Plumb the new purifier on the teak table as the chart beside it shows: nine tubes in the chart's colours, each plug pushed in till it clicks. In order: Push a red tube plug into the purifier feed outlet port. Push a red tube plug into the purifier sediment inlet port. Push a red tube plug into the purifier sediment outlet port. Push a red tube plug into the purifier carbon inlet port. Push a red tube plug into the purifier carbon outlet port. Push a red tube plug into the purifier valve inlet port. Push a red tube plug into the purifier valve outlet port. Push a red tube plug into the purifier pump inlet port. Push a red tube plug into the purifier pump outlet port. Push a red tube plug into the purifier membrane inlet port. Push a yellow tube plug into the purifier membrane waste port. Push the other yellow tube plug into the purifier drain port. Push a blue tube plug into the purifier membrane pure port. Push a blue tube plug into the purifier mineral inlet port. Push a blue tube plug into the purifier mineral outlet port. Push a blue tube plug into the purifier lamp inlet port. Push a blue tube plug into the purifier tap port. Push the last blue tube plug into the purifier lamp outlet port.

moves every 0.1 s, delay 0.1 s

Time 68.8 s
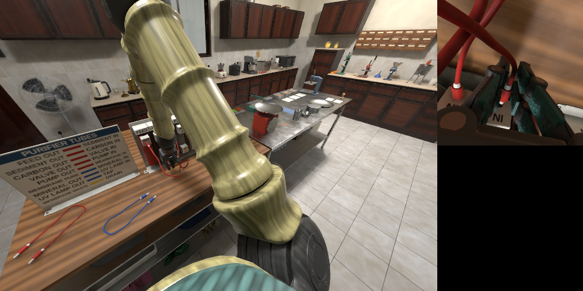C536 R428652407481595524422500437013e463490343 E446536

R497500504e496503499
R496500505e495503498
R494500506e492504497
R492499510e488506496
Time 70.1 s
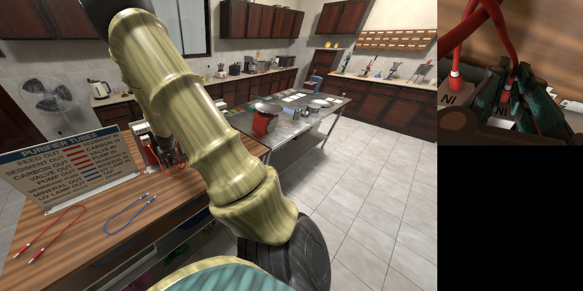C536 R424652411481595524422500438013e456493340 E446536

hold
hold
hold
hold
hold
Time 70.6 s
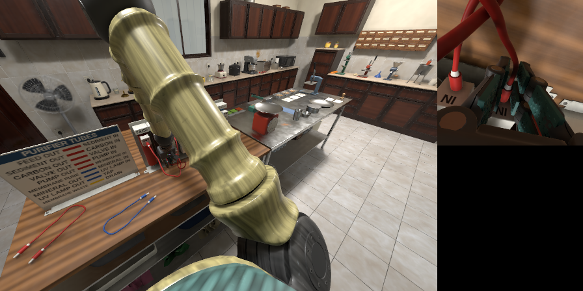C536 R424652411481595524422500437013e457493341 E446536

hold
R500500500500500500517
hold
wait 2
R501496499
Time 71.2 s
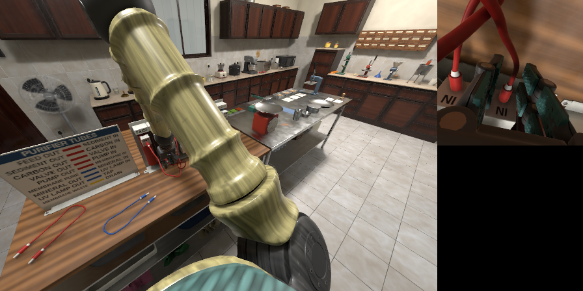C536 R424652411481595524422500437030e457493341 E446536

R503485496
R505471494
R506457491498500498500
R506447490495500496500e479485440
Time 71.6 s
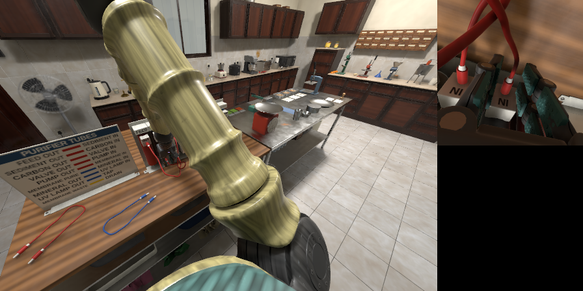C536 R426646410481595524422500437030e458488335 E446536

R505441491494500495500e478489438
R506438493492500494500e483492445
R506436493491499493500e500487461
R502438489492497493500e510484471
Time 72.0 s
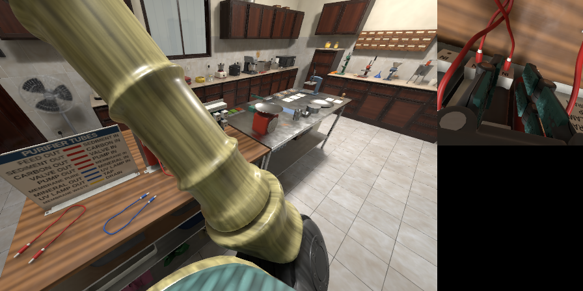C536 R429617406488598514422499437030e452480306 E446536

R490448479493490493500e519480477
R475461468495482494500e518483479
R463481461497476496500e516486485
R455496456498472498500e516488493
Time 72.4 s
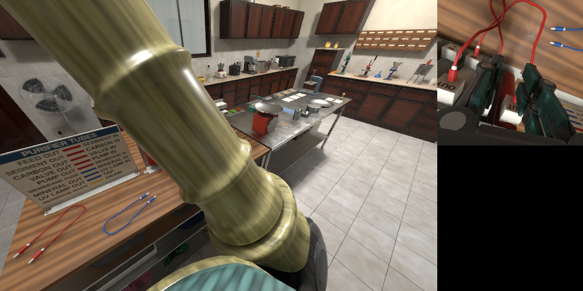C536 R422596395496600504436501423030e460473297 E446536

R453502455499470499500
R452502455499470500500
R452502453499470500500e507496501
R452503453499470500500e507497505
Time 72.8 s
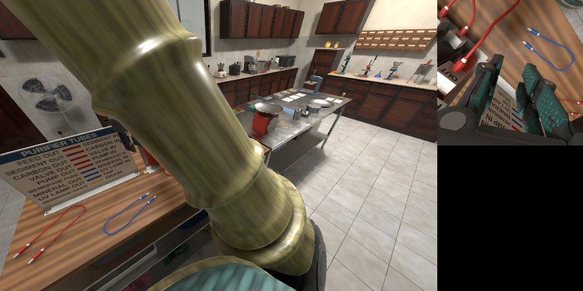C536 R404597378496600502470501405030e462471294 E446536

R453503455499470500500e500500502
R452502454500470500500e496502503
R452502453500470500500e498503512
R453502454500470500500e494506512
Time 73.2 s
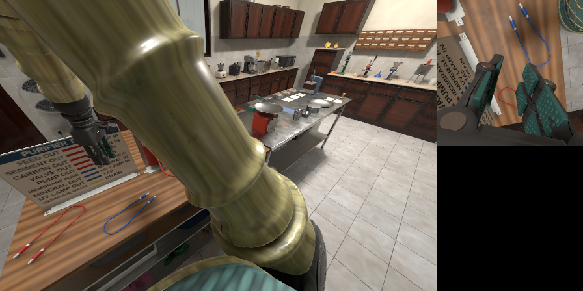C536 R382598354497600500521501402030e462471295 E446536

R453502455499471500500e487509505
R453503454499471500500e484512506
R452503454500470500500e486513516
R453503454500470500500e483515514
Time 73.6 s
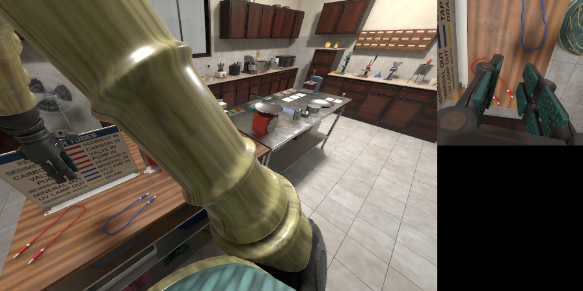C536 R362599334499600500562500421030e456476298 E446536

R454502456500471500500
R454504455500471500500
R455512456500472500500e473526511
R460524462500475501500e471530513
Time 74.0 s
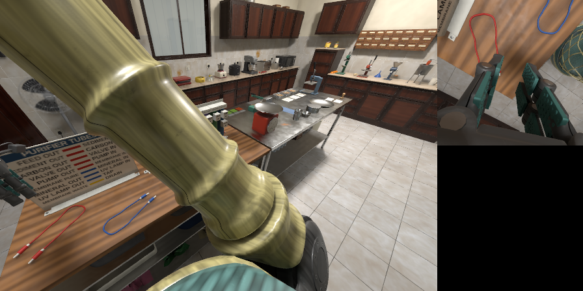C536 R341601314500600500590500456030e444486301 E446536

R473542476500483501500e472531510
R485556486500491501500e474533518
R494562494e477531519
R499561499
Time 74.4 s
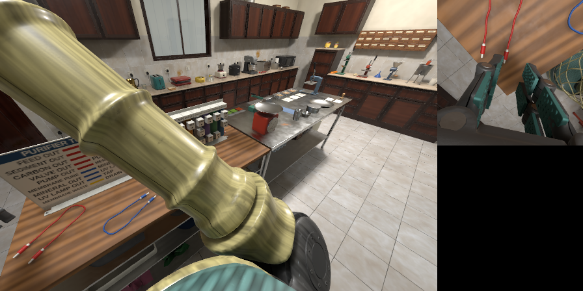C536 R331620303500600500597500478030e432500306 E446536

R501556501500500501500
R501549500e485526510
R501538500e489523515
R501527501
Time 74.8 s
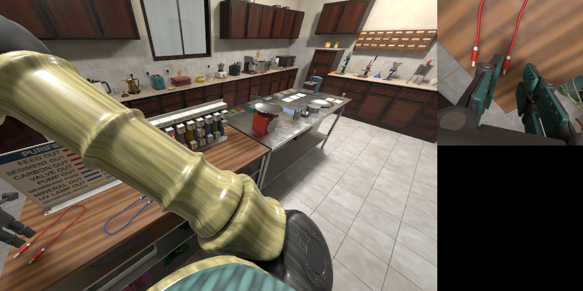C536 R331643304500600500597500478030e425511311 E446536

R501513501
R501503499
hold
hold
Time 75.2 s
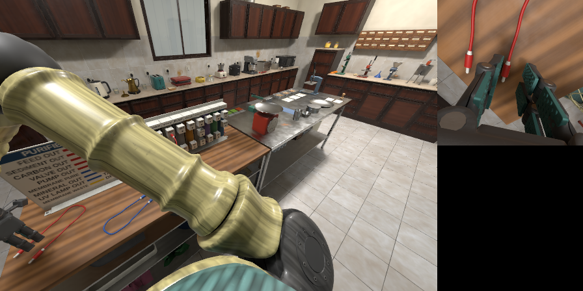C536 R331648304499600500597501477030e424513311 E446536

R500500501
R500500500500500500496
R499508500
R498520502500499500500
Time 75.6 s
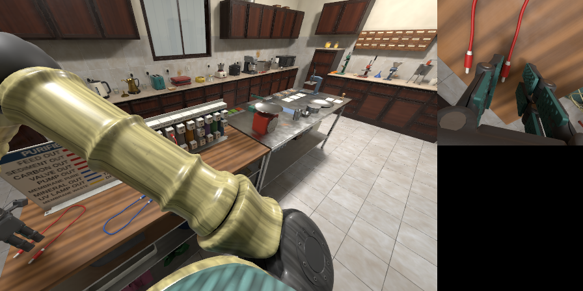C536 R331649304499600500597501477026e423514311 E446536

R498529502500498499500
R498531502500498500500
R499528501
R500521500500500500500
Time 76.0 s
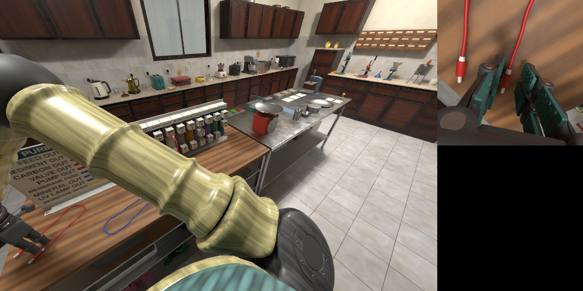C536 R330661304500600500598500480026e419523312 E446536

R500513500
hold
hold
R501499500
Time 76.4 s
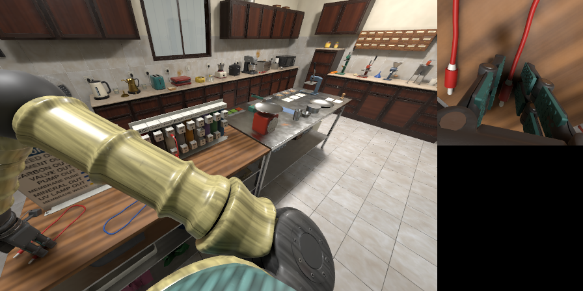C536 R330666304500600500598500480026e418525312 E446536

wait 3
R501500500
hold
hold
R500500500500500500474
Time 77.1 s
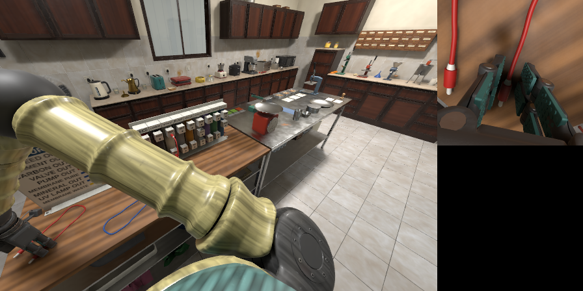C536 R330666305500600500598500480026e418525312 E446536

hold
hold
hold
hold
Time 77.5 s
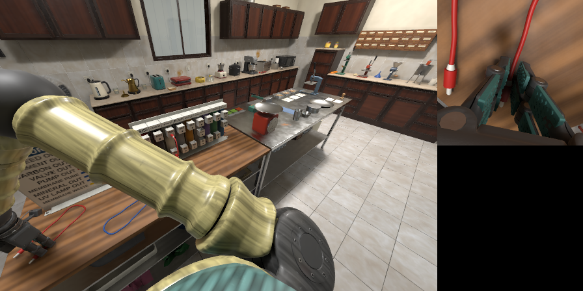C536 R330666305500600500598500480013e418525312 E446536

hold
R500499500
R500496500e500496501
R500490500e500491501
R500484500e500485501
R500480499e500480500
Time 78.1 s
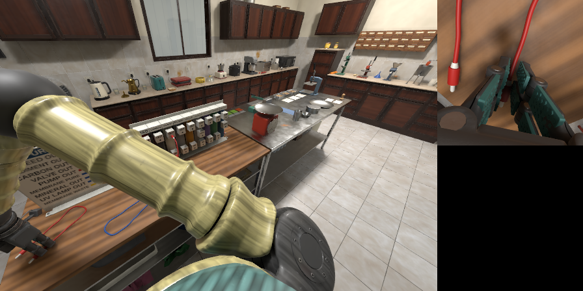C536 R330666305500600500598500480013e418525312 E446536

R500475499e501476500
R500473500e502475500
R501476500e501477500
R501478500e501478500
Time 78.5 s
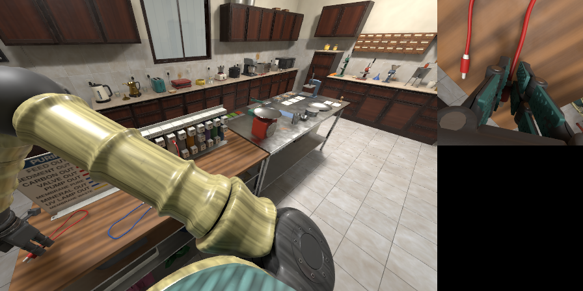C536 R330665305500600500598500480013e418524312 E446536

R500480500e500480500
R500480500e500481500
R500482500e500482500
R500481500e500481500
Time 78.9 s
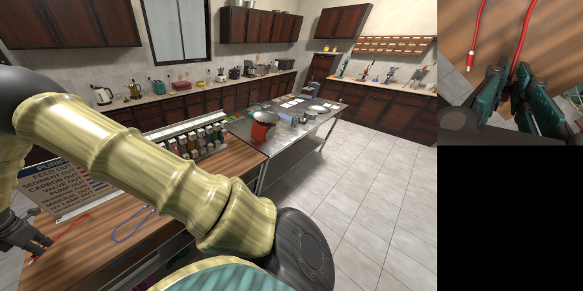C536 R330664305500600500598500480013e418524312 E446536

R500480500e500480500
R500480499e500480500
R500480499e500480500
R500480500e500480500
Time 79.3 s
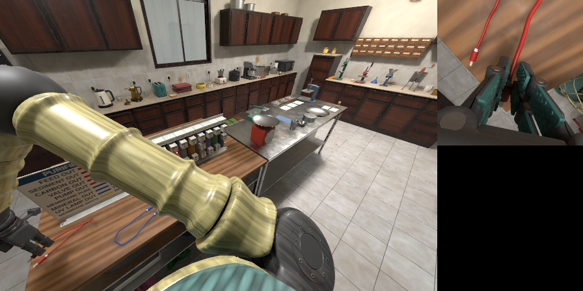C536 R330664304500600500598500480013e418525312 E446536

R500481500e500480500
R500481500e500480500
R500482500e499481500
R500487500e498485500
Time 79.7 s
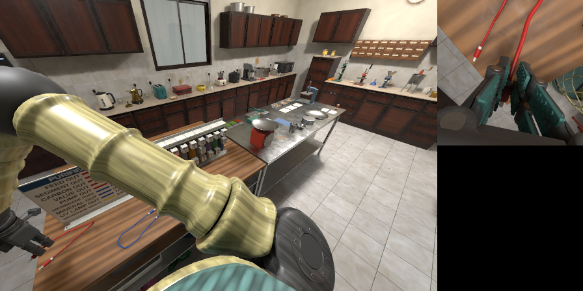C536 R330665305500600500598500480013e418525313 E446536

Re499493500
hold
hold
R500497500
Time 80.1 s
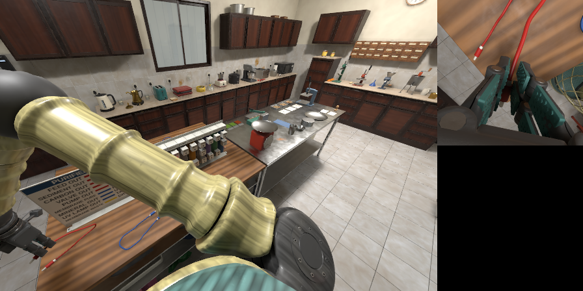C536 R330667305500600500598500480013e418526312 E446536

hold
hold
hold
hold
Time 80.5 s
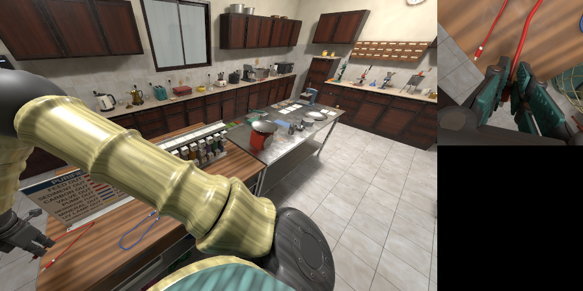C536 R330666305500600500598500480013e418525313 E446536

hold
hold
R501486501
R502470504
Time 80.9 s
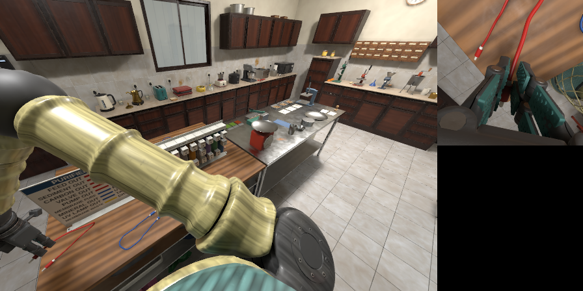C536 R331664305500600500598500480013e419524313 E446536

R505454508500501500500
R508444510500503500500
R513439514500505500500
R518440516499508499500
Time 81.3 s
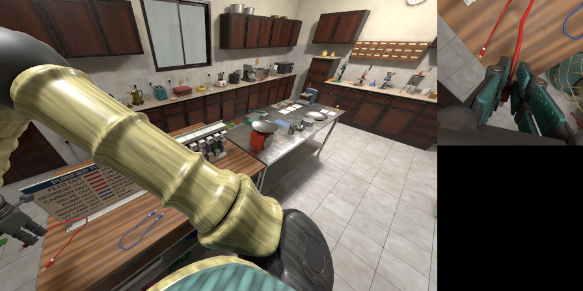C536 R334641309499600500597501476013e429508315 E446536

R526444519499512499500
R533448522500516499500
R539453525500519499500
R543457526500521499500
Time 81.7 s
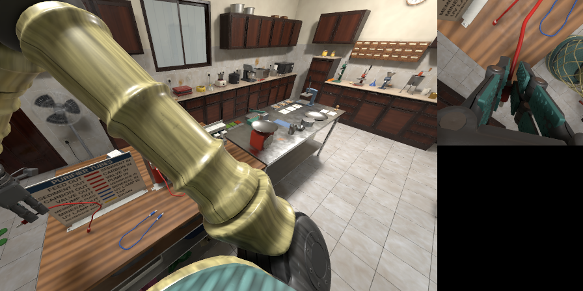C536 R347618319499600500589501454013e445490316 E446536

R545461527500522499500
R546462528500522499500e543466493
R546462528499522499500e543468492
R546461527500523499500e543471491
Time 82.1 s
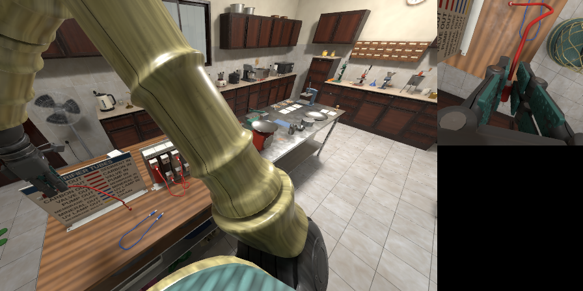C536 R367601332498600499569501428013e465474315 E446536

R547461527500523499500e543473489
R547462528500523499500
R547463529500523499500
R547466531500523499500
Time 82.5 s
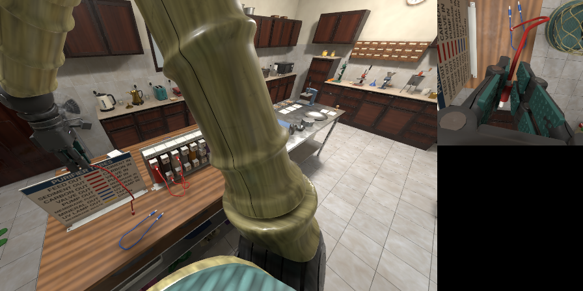C536 R387585344498600500540500408013e484463310 E446536

R549471534500524499500
R550476536500524498500
R549481539500524499500
R549487541500524499500
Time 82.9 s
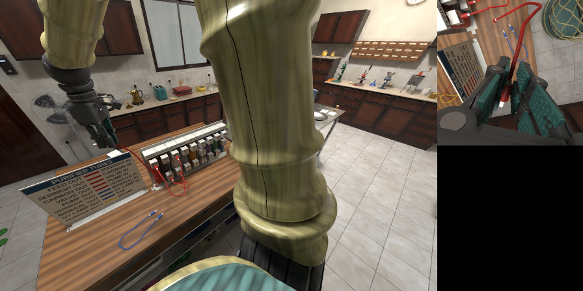C536 R408574360498600500505500400013e500457307 E446536

R549493543500524499500
R549497544500523499500e511497498
R549500545500523499500e507499501
R548502545501523499500e506500505
